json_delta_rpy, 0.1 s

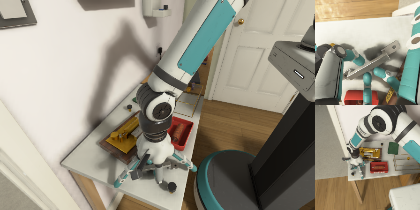R 516 355 12, 0 0 -100, 46 -89 0, 27, tips 0 -22 133, 113 -37 129, 12 17 133, -12 17 133, -113 -37 129. Camera 447 606 443, 20 -78 -59, -96 -27 2

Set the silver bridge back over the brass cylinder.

{"arm": {"grip": 0.16, "thumb": {"thumb_x": 0.0, "thumb_y": 2.2, "thumb_z": -0.1}, "middle": {"middle_x": -1.2, "middle_y": -2.2, "middle_z": -0.2}, "ring": {"ring_x": 1.2, "ring_y": -1.2, "ring_z": -0.2}}}
